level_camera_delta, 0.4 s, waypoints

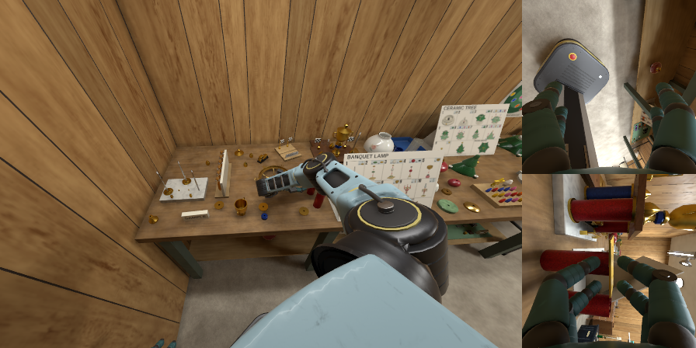R 220 587 551, 93 14 34, 13 -99 5, 20, tips 19 -18 131, 19 18 131, -19 18 131, -19 -18 131. L -254 666 -57, 21 92 33, 4 -34 94, 112, tips 19 66 131, 19 -66 131, -19 -66 131, -19 66 131. Base. Head -42 45. Camera 1458, 0 71 71, 100 0 0

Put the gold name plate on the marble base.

R507500503500500500498t500502500i500498500m500498500r500502500 L500500500 B500500500
